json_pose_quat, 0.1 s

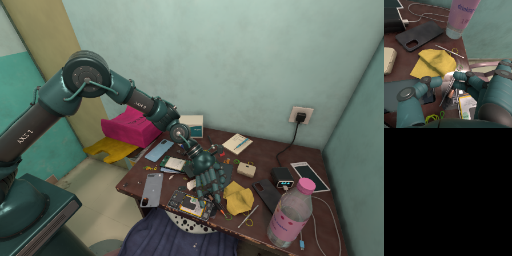R 360 -640 73, -24 -73 -64, -97 11 24, 20, tips 0 -21 128, 35 100 131, 12 18 131, -12 18 131, -35 102 129. Camera -33 -712 621, 74 34 -58, 38 -92 -5
{"arm": {"position": [0.360, -0.640, 0.073], "rotation": [0.378, 0.640, -0.641, 0.191], "gripper": 0.020, "thumb": [0.000, -0.021, 0.128], "index": [0.035, 0.100, 0.131], "middle": [0.012, 0.018, 0.131], "ring": [-0.012, 0.018, 0.131], "little": [-0.035, 0.102, 0.129]}}

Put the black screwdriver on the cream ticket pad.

{"arm": {"position": [0.337, -0.638, 0.060], "rotation": [0.386, 0.608, -0.673, 0.170], "gripper": 0.021, "index": [0.035, 0.103, 0.129], "middle": [0.012, 0.017, 0.131], "ring": [-0.012, 0.019, 0.131]}}
